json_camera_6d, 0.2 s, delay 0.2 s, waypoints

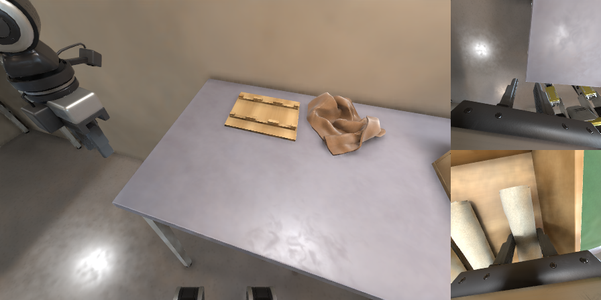R 750 168 297, 20 69 69, 93 9 -36, 43. L -246 -7 359, 0 66 75, 89 34 -30, 33. Base. Head 0 49. Camera 398, 0 -66 -75
{"right": {"position": [0.750, 0.168, 0.297], "rotation": [0.314, -0.716, 0.623, 0.929, 0.095, -0.359], "gripper": 0.043}, "left": {"position": [-0.246, -0.007, 0.359], "rotation": [0.449, -0.670, 0.591, 0.894, 0.337, -0.296], "gripper": 0.033}, "base": [0.000, 0.000, 0.000], "head": [-0.002, 0.850]}

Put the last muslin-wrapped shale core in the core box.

{"right": {"position": [0.744, 0.169, 0.301], "rotation": [0.315, -0.716, 0.623, 0.928, 0.094, -0.360], "gripper": 0.035}, "left": {"position": [-0.246, -0.007, 0.359], "rotation": [0.448, -0.671, 0.591, 0.894, 0.337, -0.296], "gripper": 0.033}, "base": [0.000, 0.000, 0.000], "head": [-0.002, 0.850]}
